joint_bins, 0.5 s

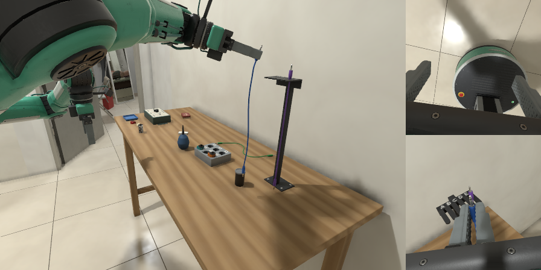R joints 123 19 -110 73 -129 84 85, 821 -212 412, 78 -54 -32, -56 -83 2, 8. L joints 74 47 -55 125 94 -115 76, 454 211 130, 0 0 -100, 0 -100 0, 110. Torso joints 471. Camera 399 -635 427, 50 78 -37, 84 -53 1

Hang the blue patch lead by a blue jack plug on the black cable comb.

114 119 106 124 74 116 162 0 128 128 128 128 128 128 128 255 128
